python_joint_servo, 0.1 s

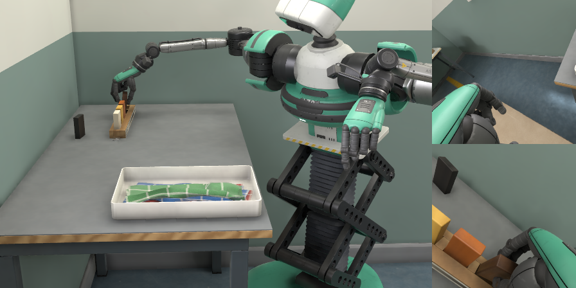R joints 98 131 -90 94 90 -45 6, 245 -746 868, 5 -4 -100, 74 -67 6, 13, tips 14 30 124, 25 57 125, 5 58 125, -10 43 56, -22 41 51. L joints 149 90 -117 138 72 -82 60, 442 292 955, 1 -2 -100, -98 -19 0, 30, tips 15 -16 124, 15 -78 126, 6 -44 74, -10 -40 66, -21 -39 59. Torso joints 156. Base. Camera 1413 765 1352, -70 -63 -33, -67 75 0
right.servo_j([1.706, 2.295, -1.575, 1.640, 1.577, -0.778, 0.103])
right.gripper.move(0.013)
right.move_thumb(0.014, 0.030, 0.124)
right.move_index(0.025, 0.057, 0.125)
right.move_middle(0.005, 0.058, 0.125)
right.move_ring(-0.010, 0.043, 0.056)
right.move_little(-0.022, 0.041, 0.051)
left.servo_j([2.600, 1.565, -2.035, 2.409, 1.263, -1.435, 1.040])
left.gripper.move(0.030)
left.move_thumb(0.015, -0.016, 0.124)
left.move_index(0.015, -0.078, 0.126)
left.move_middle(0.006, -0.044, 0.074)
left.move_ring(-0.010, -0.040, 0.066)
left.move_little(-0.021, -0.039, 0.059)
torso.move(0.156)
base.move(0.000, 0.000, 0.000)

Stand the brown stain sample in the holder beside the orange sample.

right.servo_j([1.710, 2.283, -1.604, 1.628, 1.577, -0.761, 0.099])
right.gripper.move(0.000)
right.move_thumb(0.017, 0.050, 0.117)
right.move_index(0.022, 0.047, 0.122)
right.move_middle(0.005, 0.050, 0.121)
right.move_little(-0.021, 0.041, 0.051)
left.servo_j([2.601, 1.555, -2.034, 2.407, 1.266, -1.437, 1.047])
left.move_thumb(0.015, -0.016, 0.125)
